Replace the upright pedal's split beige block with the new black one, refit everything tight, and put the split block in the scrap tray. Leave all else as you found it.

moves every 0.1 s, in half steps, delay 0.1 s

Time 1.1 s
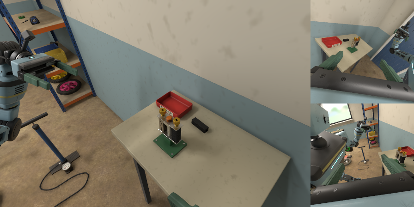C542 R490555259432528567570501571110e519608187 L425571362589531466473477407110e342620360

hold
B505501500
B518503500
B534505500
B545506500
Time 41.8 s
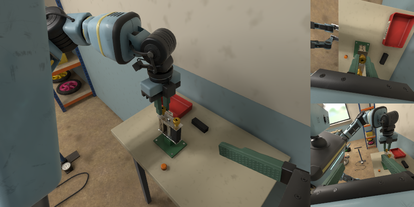C542 R509555276432528567570501571110e538608203 L500600349500600500570501571020e428537377

L500500500500498500500
hold
L498498501
L498486501
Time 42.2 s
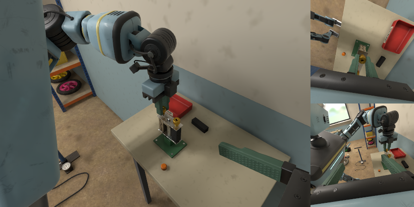C542 R509555276432528567570501571110e538608203 L500600349500600500568501573020e428537377

L498474501500504500500
L492472510500520500500
L486478519500542500500
L478492528500570500500
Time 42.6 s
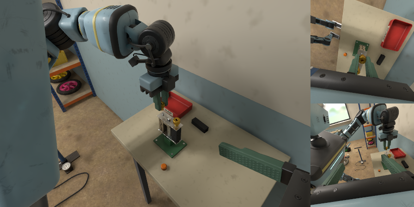C542 R509555276432528567570501571110e538608203 L499594351500600499579501562020e425537378

L474510533501590502500
L476526529501596502500e477528524
L481536522502598499500
L486542519502598499500
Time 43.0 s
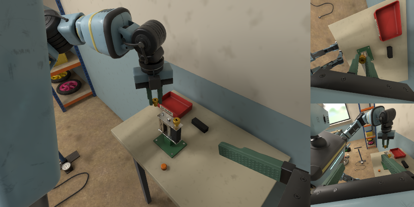C542 R509555276432528567570501571110e538608203 L493600358500600500599500486020e420543383

L487546517501598502500
L488550515501596502500
L490552514500598500500e491534515
L491552513500600500500e490530514
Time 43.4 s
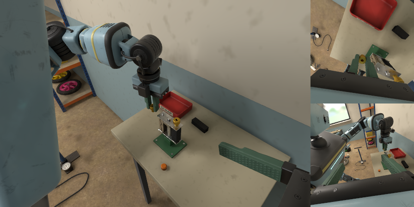C542 R509555276432528567570501571110e538608203 L491610361499600500571500429020e418552387

L489552512502600499500e491532513
L489552512502598499500e487532513
L491552513501596502500e490532511
L493546512501590502500e495528508
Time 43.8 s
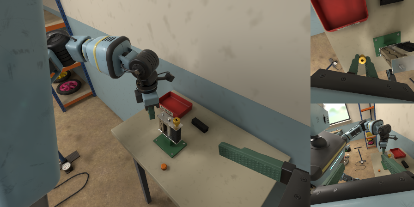C542 R509555276432528567570501571110e538608203 L489622364500600500503500400020e416559390

L494538509500576500500e493522507
L496530505500544500500
L497528502500516500500
L498528501
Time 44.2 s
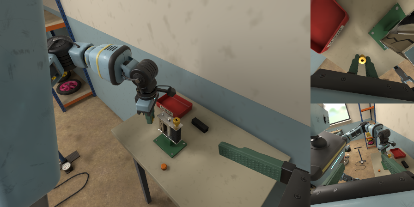C542 R509555276432528567570501571110e538608203 L488629365500600500468500405020e415563391

L500524500
L500522500
L500520500
L500512500
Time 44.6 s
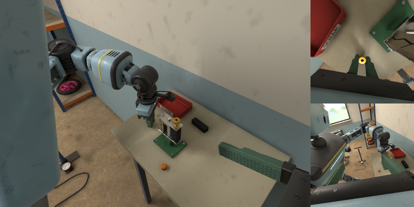C542 R509555276432528567570501571110e538608203 L487634365500600500468500405020e416565391

hold
hold
L500504500
L500502500500500500516
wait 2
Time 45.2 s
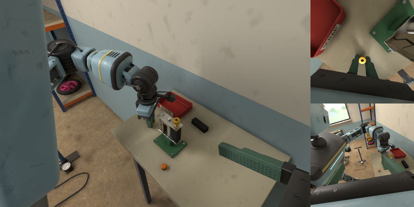C542 R509555276432528567570501571110e538608203 L487634365500600500468500405036e416565391

hold
L500496500
L500484500
L500468500500502500500
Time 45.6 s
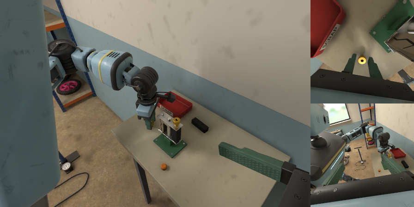C542 R509555276432528567570501571110e538608203 L487633365500600500468500405036e415565391

L501450497500506500500
L502438496500514500500
L506432491501548502500e505468492
L510432489501582502500e511472491
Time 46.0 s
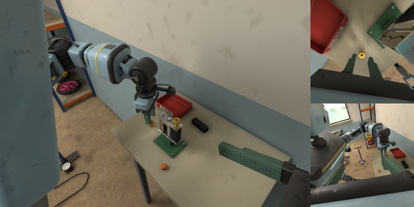C542 R509555276432528567570501571110e538608203 L488622364500600500458500409036e415559390

L512426485500596500500e512474490
L512422485501600502500e514474489
L514426481501600502500e522476486
L520432475500602500500e525476484
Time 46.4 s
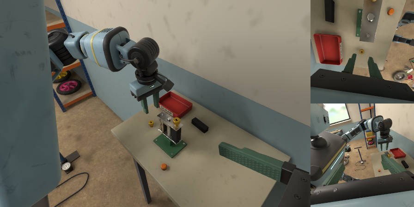C542 R509555276432528567570501571110e538608203 L491605361500600500408500460036e419554388

L527448468500602500500
L534458460501602502500
L542476450501600502500
L547490444501600502500
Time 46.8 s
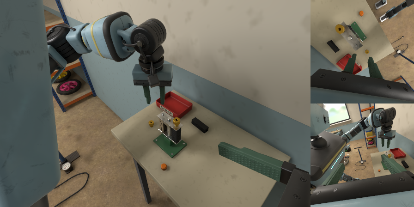C542 R509555276432529567570501571110e538608203 L497594353500600500407500536036e428551383

L551498439501600502500e562498463
L551500439500596500500
L541500453500574500500
L524500471500546500500
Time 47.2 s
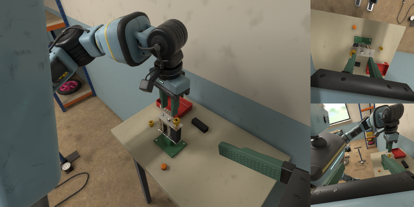C542 R509555276432528567570501571110e538608203 L508594340500600500454500589036e441552375

L512500485502524499500
L504502495501510497500
L502500499
L500500500500500500500
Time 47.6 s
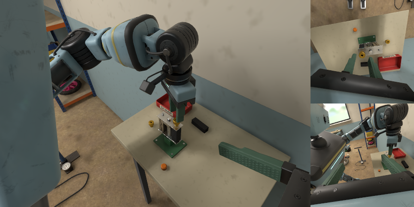C542 R509555276432528567570501571110e538608203 L510594337501600500469500595036e443552374

L500500500
hold
L500502500
L500510500
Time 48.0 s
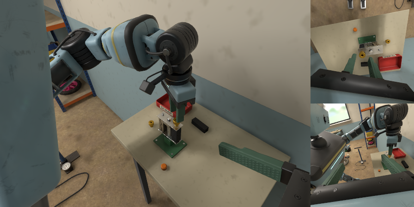C542 R509555276432528567570501571110e538608203 L510594337500600500469500595036e443552374

L500520500499500503500
L501526502
L501528502
L500524500
